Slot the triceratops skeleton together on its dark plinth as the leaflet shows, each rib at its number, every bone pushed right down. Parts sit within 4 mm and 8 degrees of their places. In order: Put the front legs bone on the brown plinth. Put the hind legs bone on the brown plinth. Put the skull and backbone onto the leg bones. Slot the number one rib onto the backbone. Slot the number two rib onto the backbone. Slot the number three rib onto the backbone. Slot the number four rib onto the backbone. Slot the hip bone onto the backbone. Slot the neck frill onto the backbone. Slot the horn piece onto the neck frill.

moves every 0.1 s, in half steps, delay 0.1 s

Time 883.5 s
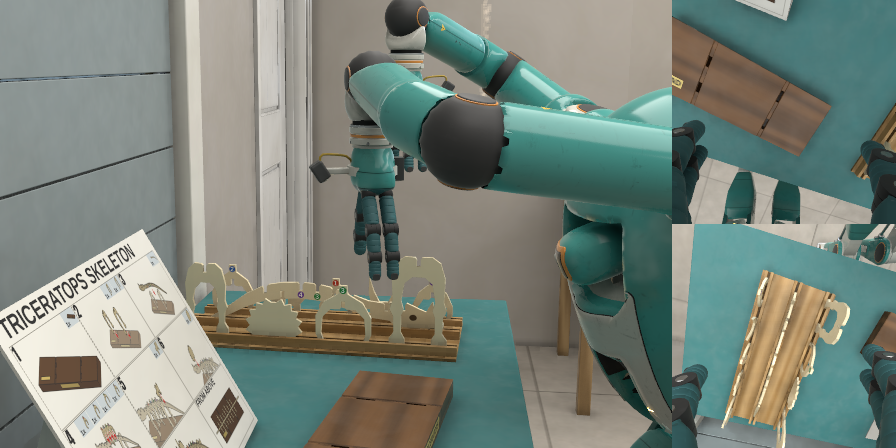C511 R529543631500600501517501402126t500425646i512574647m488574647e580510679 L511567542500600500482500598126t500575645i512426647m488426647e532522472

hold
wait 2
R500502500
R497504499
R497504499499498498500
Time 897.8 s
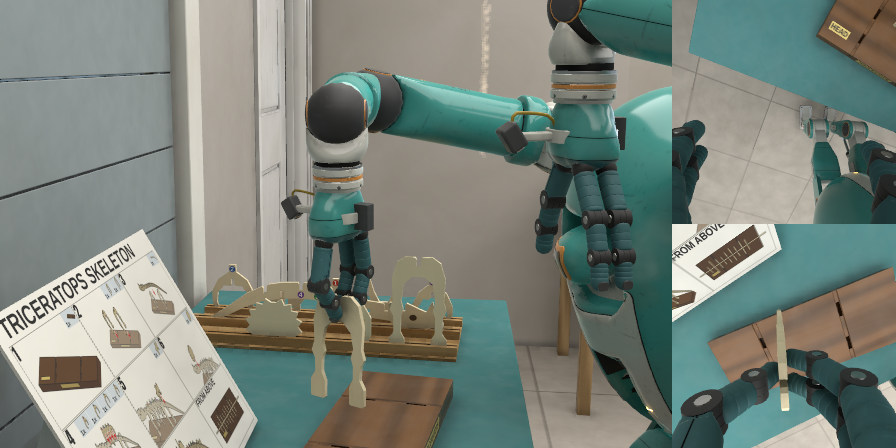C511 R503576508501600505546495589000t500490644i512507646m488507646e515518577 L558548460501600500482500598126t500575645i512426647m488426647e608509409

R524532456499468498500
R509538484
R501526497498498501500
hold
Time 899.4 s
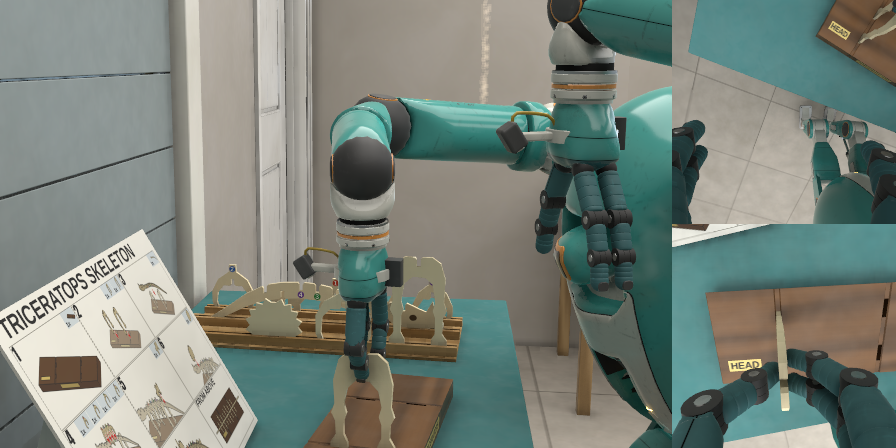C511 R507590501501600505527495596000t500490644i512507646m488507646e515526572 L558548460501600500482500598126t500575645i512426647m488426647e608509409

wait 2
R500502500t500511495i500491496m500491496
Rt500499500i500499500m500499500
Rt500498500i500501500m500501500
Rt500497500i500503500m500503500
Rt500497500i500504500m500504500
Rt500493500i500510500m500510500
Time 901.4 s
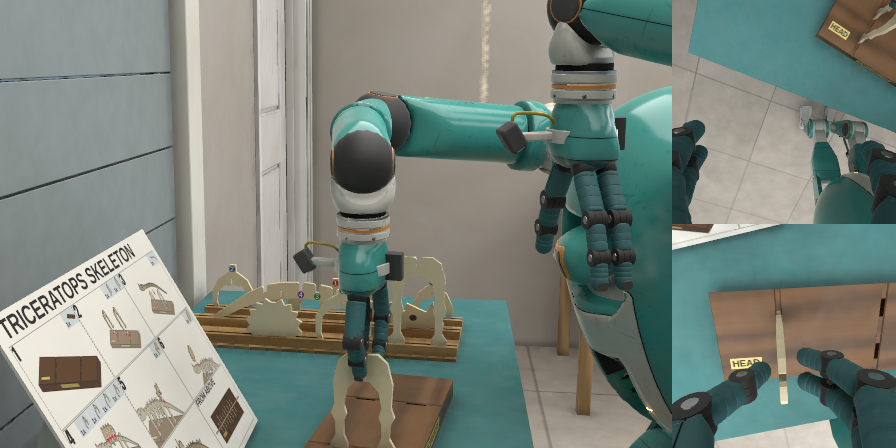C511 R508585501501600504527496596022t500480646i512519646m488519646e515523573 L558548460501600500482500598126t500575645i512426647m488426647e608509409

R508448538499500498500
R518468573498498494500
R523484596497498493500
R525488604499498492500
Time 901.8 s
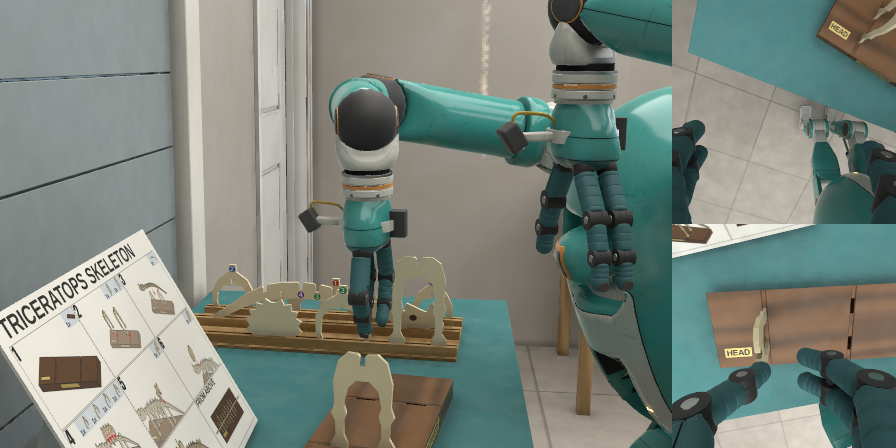C511 R510576512502600503526496596022t500480646i512519646m488519646e512518588 L558548460501600501482500598126t500575645i512426647m488426647e608509409

R525490604500498494500
R525492604500498494500e501488607
R525492604499498492500e508490604
R526490606499498492500
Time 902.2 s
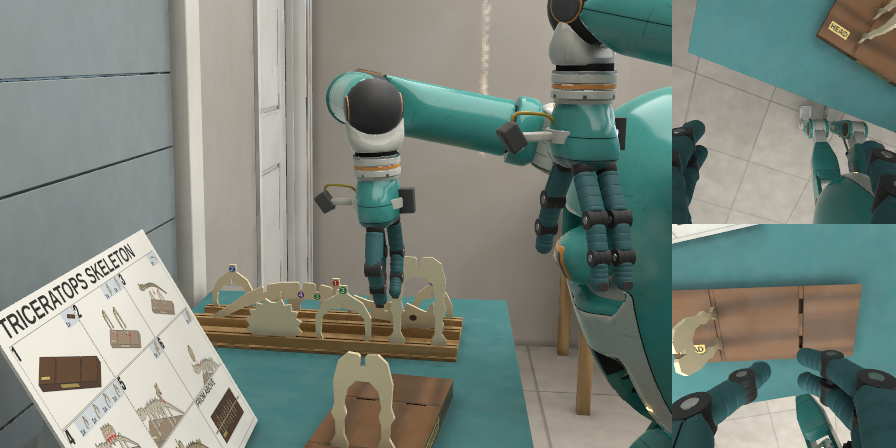C511 R516574535506600502525497597022t500480646i512519646m488519646e512516612 L558548460501600501482500598126t500575645i512426647m488426647e608510409

R525490604498498494500
R525492604498496494500
R525492602499496492500
R525490602499498492500
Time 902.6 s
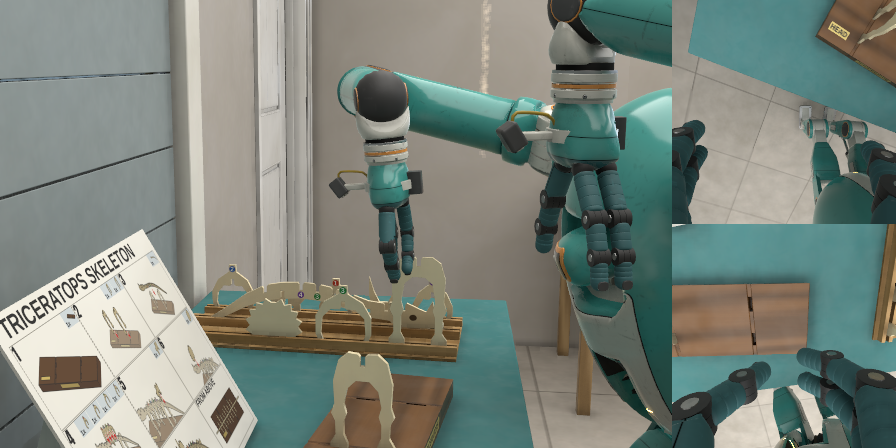C511 R522572558510599500523498597022t500480646i512519646m488519646e519516636 L558548460500600501482500598126t500575645i512426647m488426647e608510409

R525490604500498494500
R525490604498498494500e574490596
R525490602497498493500e586486593
R525490602499498492500e593484584
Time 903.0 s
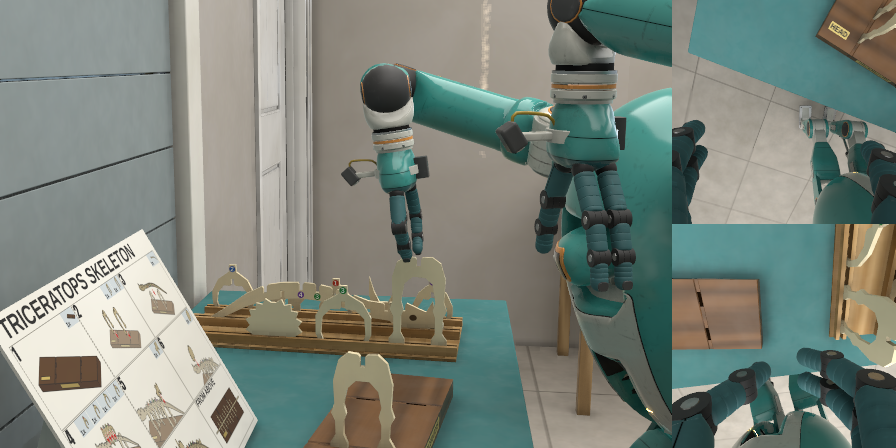C511 R527570581515599498521499598022t500480646i512519646m488519646e535514658 L558548460500600501482500598126t500575645i512426647m488426647e608509409

R524496600500498494500
R522502595499498496500
R517516571499498496500
R510532537
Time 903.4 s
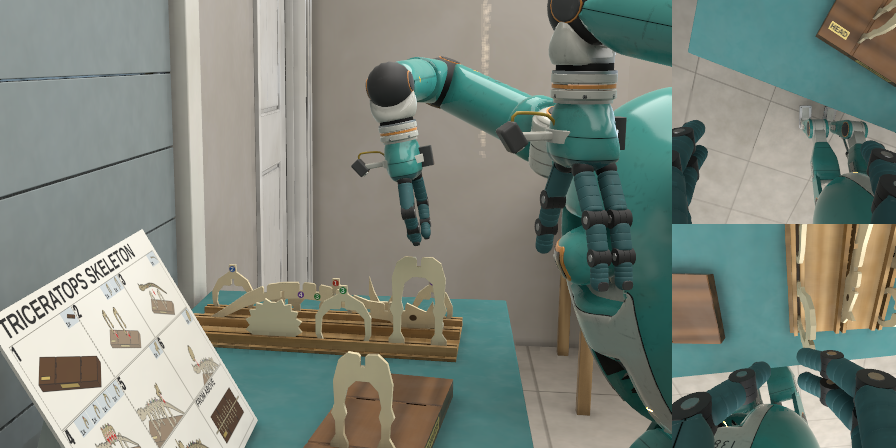C511 R533569602519598496520500598022t500480646i512519646m488519646e556512672 L558548460501600501482500598126t500575645i512426647m488426647e608509409

R502532510
R498516501
R500504500
hold
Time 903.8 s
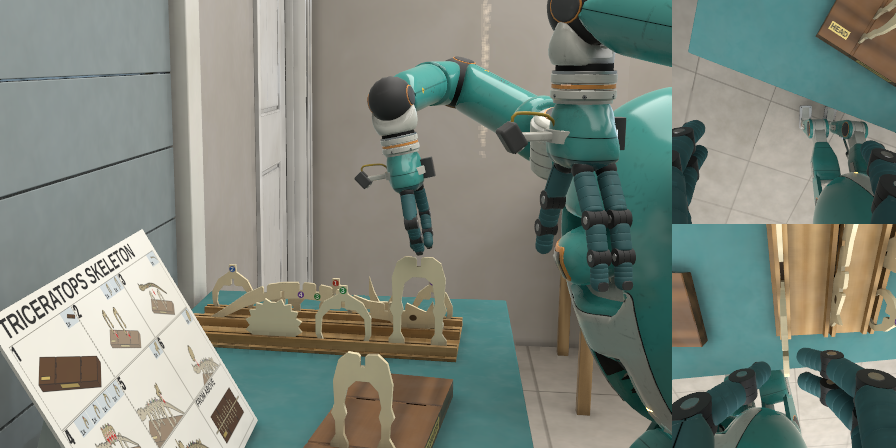C511 R533574605520598497519500598022t500480646i512519646m488519646e557513672 L557548460501600500482500598126t500575645i512426647m488426647e608509409

hold
R498512501
R497524503
R499530503
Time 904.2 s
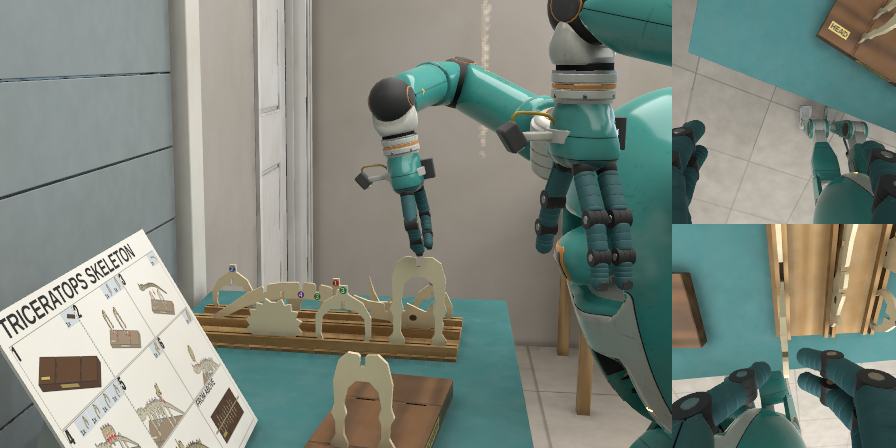C511 R533576605520598497520500598022t500480646i512519646m488519646e557513672 L558548460501600500482500598126t500575645i512426647m488426647e608509409

R501532502
R500532500
R500526500
R500516500
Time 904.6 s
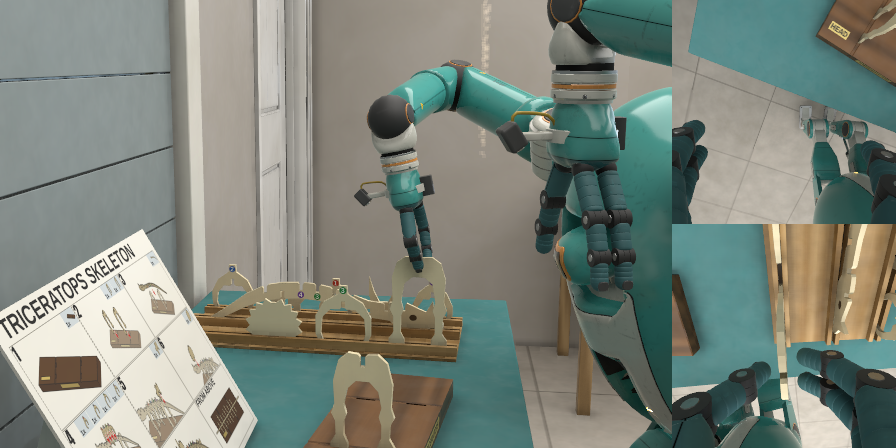C511 R533583605520598497520499598022t500480646i512519646m488519646e556515672 L558548460501600500482500598126t500575645i512426647m488426647e608509409

hold
hold
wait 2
Rt500505500i500496500m500496500
hold
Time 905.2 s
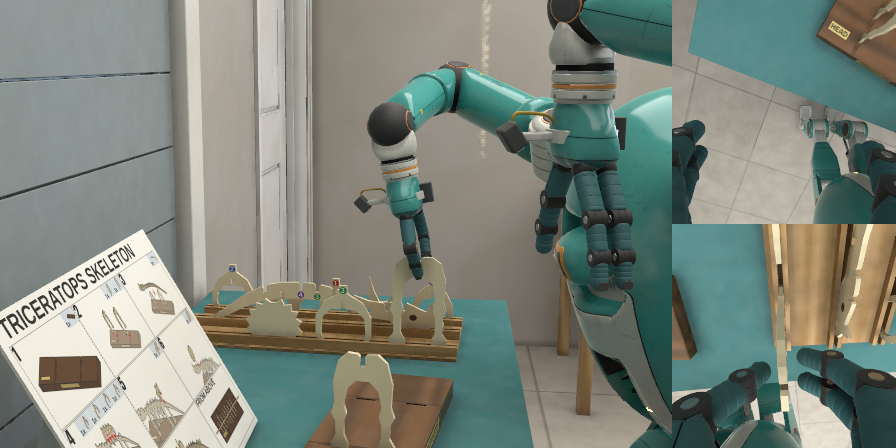C511 R533584605520598497520499598020t500481646i512518646m488519646e556515672 L558548460501600500482500598126t500575645i512426647m488426647e608509409

Rt500505500i500496500m500496500
Rt500505500i500495500m500496500
Rt500505500m500496500
Rt500505500i500496500m500496500
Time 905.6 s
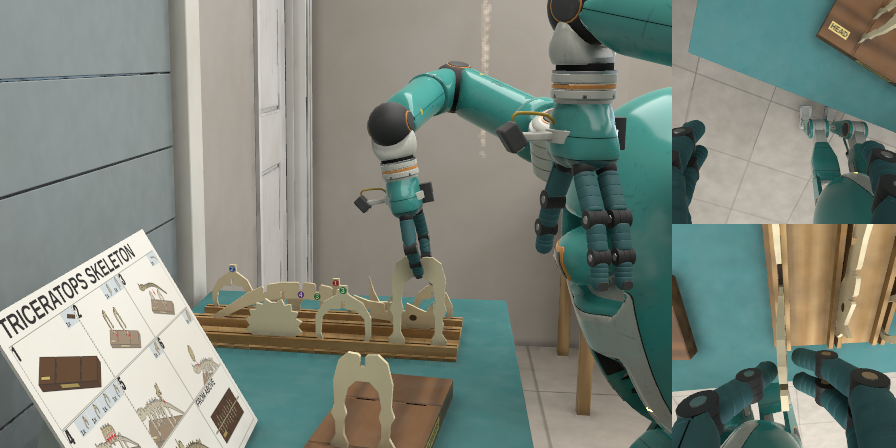C511 R533584605520598497520499598009t500487646i512513646m488514646e556515672 L558548460501600500482500598126t500575645i512426647m488426647e608509409

Rt500505500i500495500m500495500
Rt500505500i500495500m500495500
Rt500501500i500498500m500495500
Rt500509495i500494497m500494497
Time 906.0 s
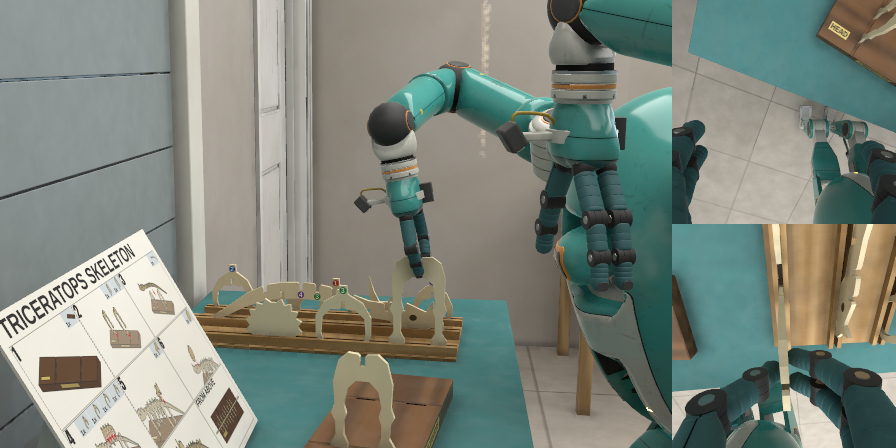C511 R533584605520598497520499598003t500490646i512510647m488510647e556515672 L558548460501600500482500598126t500575645i512426647m488426647e608509409

Rt500518490i500488494m500488494
Rt500525485i500482491m500483491
R500496500
R500480500t500523487
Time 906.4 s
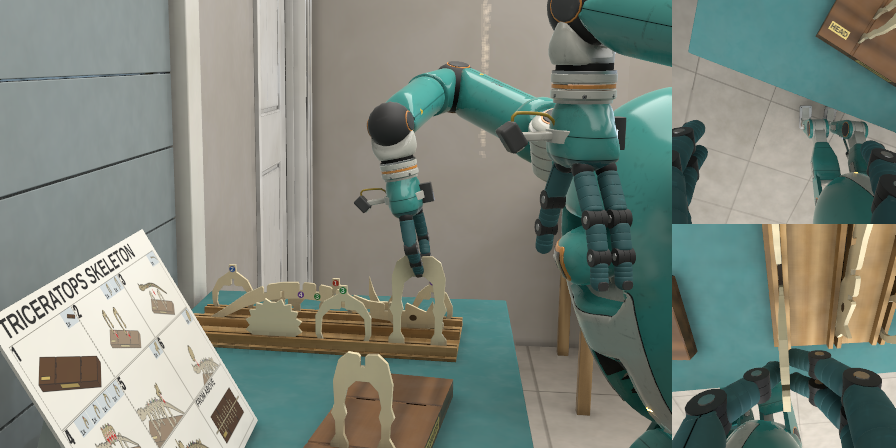C511 R533584605520598497519499598000t500492645i512509646m488509646e556515672 L558548460501600500482500598126t500575645i512426647m488426647e608509409

R499462496
R496452484
R491450467
R485464439501502497500
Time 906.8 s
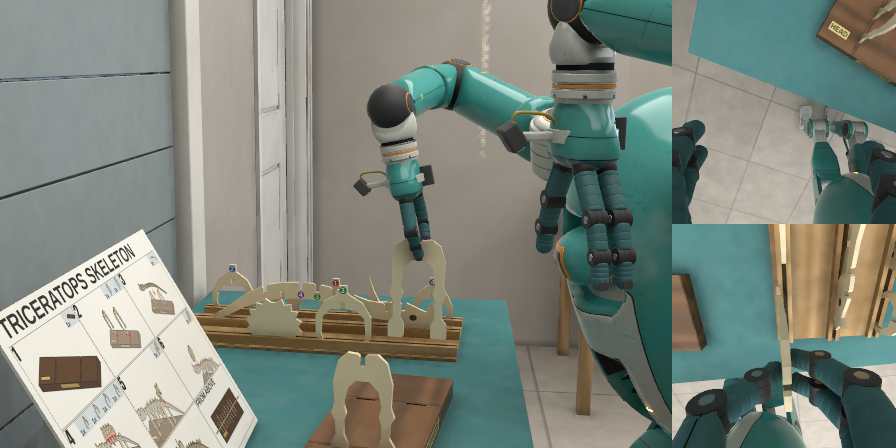C511 R532574602519598497520500598000t500492645i512509646m488510646e553514671 L558548460501600500482500598126t500575645i512426647m488426647e608509409

R481482413e407508442
R479492401502502499500e400508425
R479494401502504499500e408510418
R479494401e419506414
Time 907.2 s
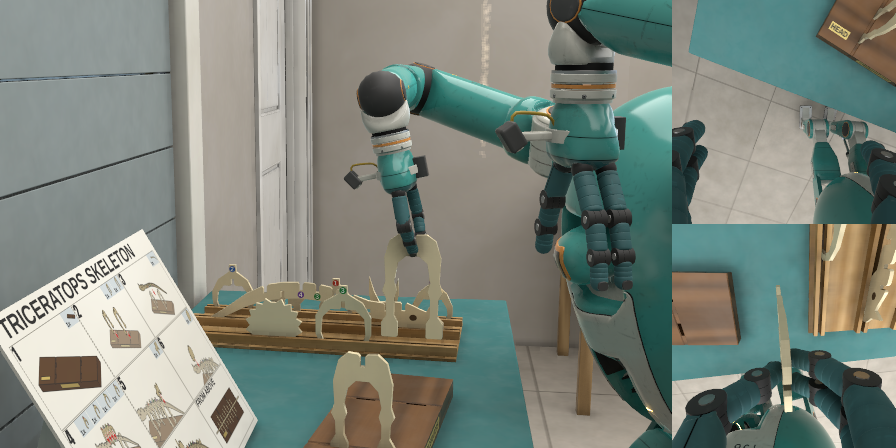C511 R528572581521598498522498598000t500492645i512510646m488510646e533516656 L558548460501600500482500598126t500575645i512426647m488426647e608509409

R477492402500502500500
R477492402501504502500
R477494404
R479492403500504500500
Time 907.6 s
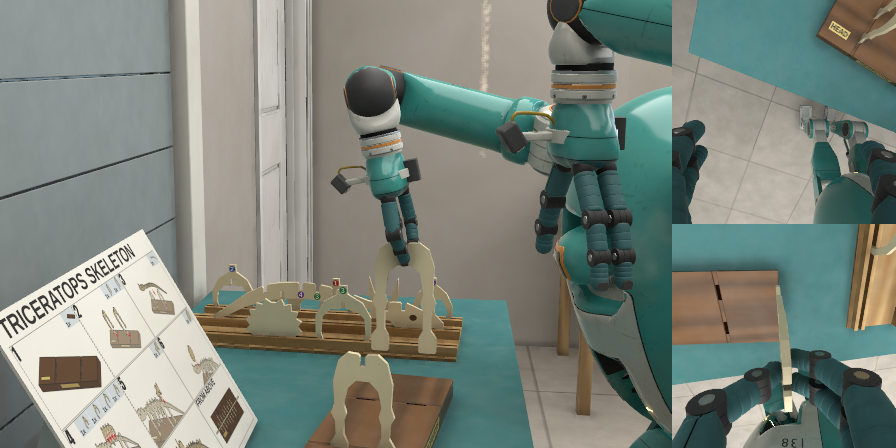C511 R523570560521598498524497597000t500492645i512510646m488510646e519517635 L558548460501600500482500598126t500575645i512426647m488426647e608509409

R479494403
R480504409500502500500e475496413
R483516423500502500500e482504426
R491528454500502500500
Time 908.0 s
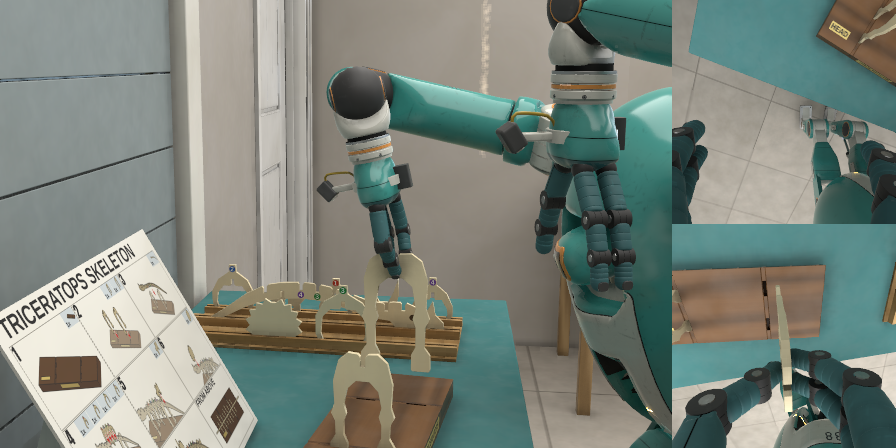C511 R518571540521598499526496597000t500492645i512510646m488510646e512517615 L558548460501600500482500598126t500575645i512426647m488426647e608509409

R496536484
R499524498
hold
hold
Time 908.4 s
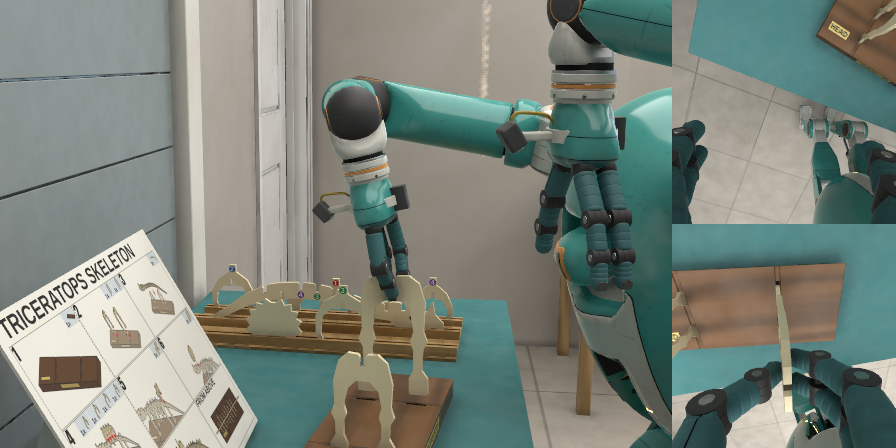C511 R518576538521598499526496596000t500492645i512510646m488510646e511520613 L558548460501600500482500598126t500575645i512426647m488426647e608509409

Rt500521488i500482491m500482491
R498502501501500502500
R498508501
R498514501503500501500
R498516501
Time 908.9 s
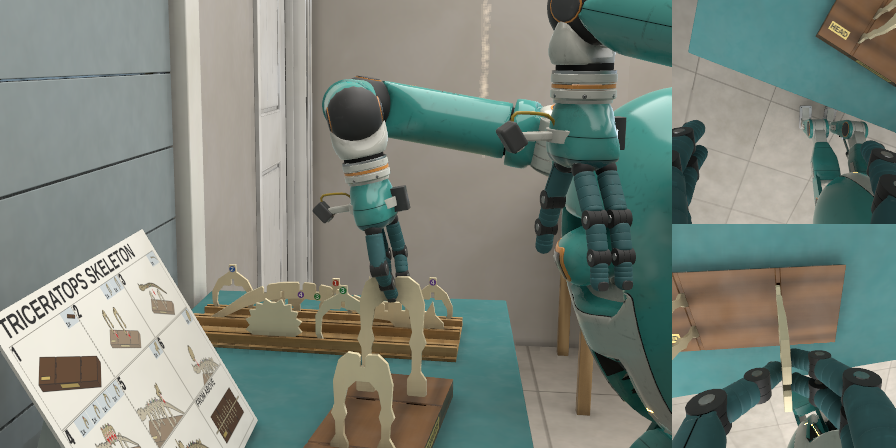C511 R518577538520598499526496596000t500492645i512509646m488509646e511521613 L558548460501600500482500598126t500575645i512426647m488426647e608509409

R498516501
R500516500
R500518500
R500520500
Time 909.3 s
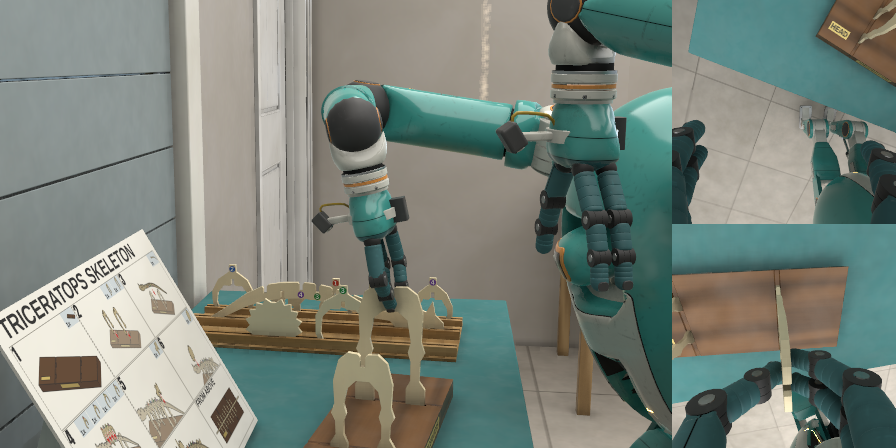C511 R518580538520598500526495596000t500492645i512509646m488509646e511523613 L558548460501600500482500598126t500575645i512426647m488426647e608509409

R500522500
R500514500
hold
hold
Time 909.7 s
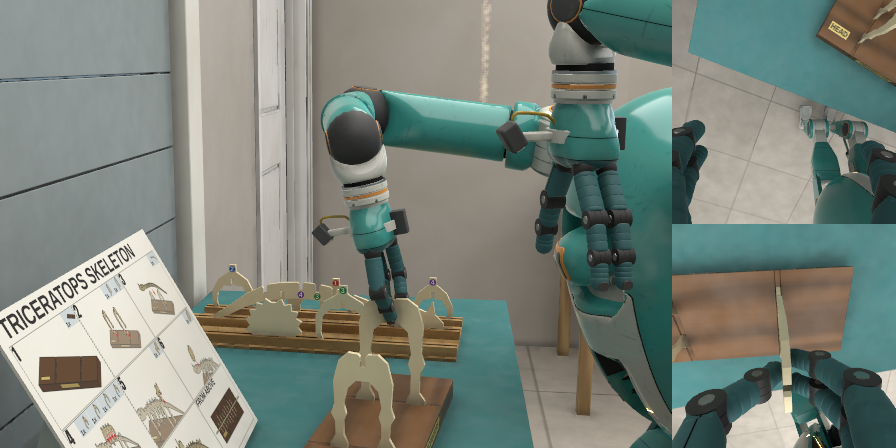C511 R518584538520598500526495596000t500492645i512509646m488509646e511524613 L558548460501600500482500598126t500575645i512426647m488426647e608509409

R500504500t500511495i500491496m500491496
Rt500499500i500499500m500499500
Rt500498500i500501500m500501500
Rt500497500i500503500m500503500
Rt500497500i500504500m500504500
Rt500491500i500509500m500509500
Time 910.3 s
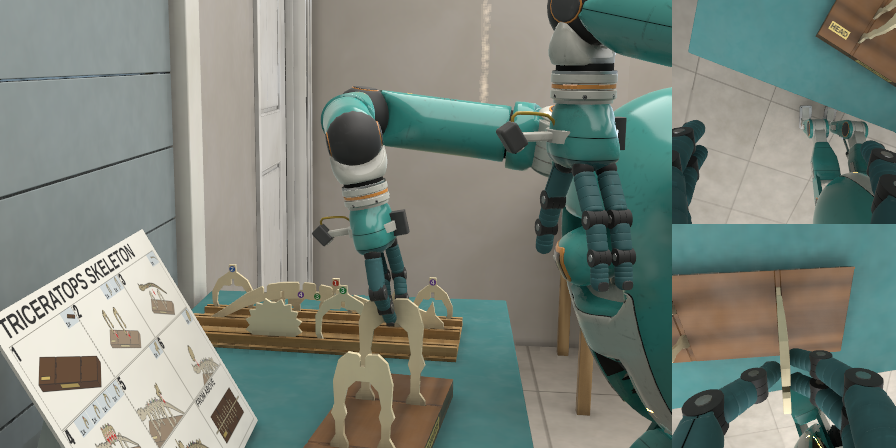C511 R518584538520598500526495596005t500489645i512512646m488512646e511524613 L558548460501600500482500598126t500575645i512426647m488426647e608510409

Rt500491500i500507500m500507500
hold
hold
hold
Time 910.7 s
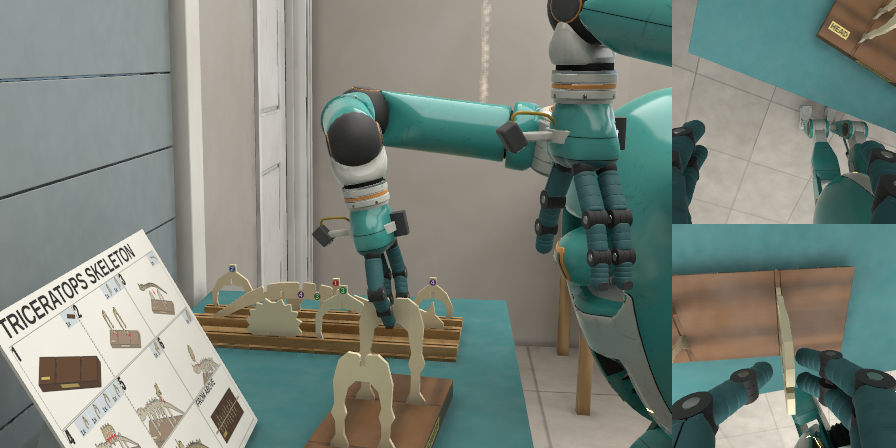C511 R518584538520598500526495596021t500480645i512519646m488519646e511524613 L558548460501600500482500598126t500575645i512426647m488426647e608510409

hold
hold
hold
R498498501
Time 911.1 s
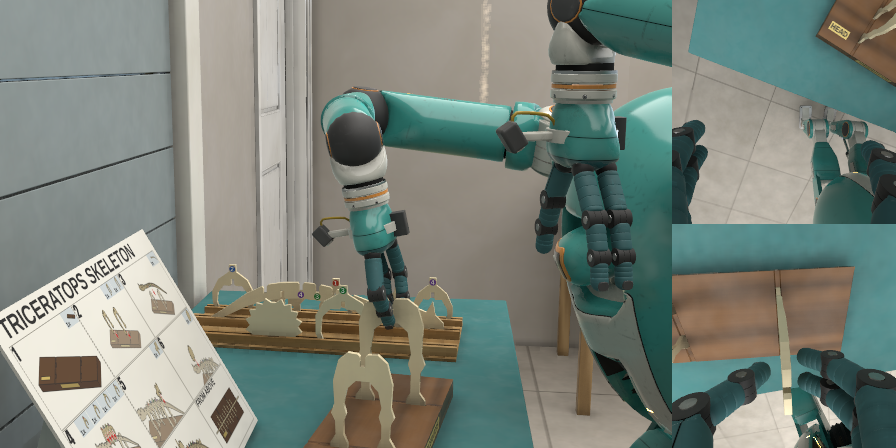C511 R518584538520598500526495596022t500480645i512519646m488519646e511524613 L558548460501600500482500598126t500575645i512426647m488426647e608509409

R500486500
R500468500
R501452502
R500438504
